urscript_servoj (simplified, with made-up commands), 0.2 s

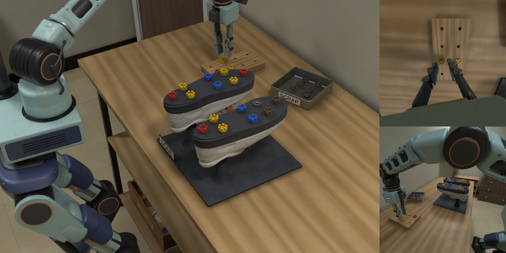R joints -34 64 -37 55 36 70 -19, 658 208 75, 1 0 -100, 36 -93 0, 31. Torso joints 341. Base. Camera -14 -1314 1044, 26 74 -62, 93 -37 -6
servoj([-0.6006, 1.1184, -0.6504, 0.9662, 0.6216, 1.2161, -0.3299])
rq_move(198)
set_torso([0.341])
set_base([0.000, 0.000, 0.0000])

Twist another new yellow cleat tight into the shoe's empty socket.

servoj([-0.6020, 1.1264, -0.6461, 0.9628, 0.6233, 1.2156, -0.3259])
set_base([0.000, 0.000, 0.0001])
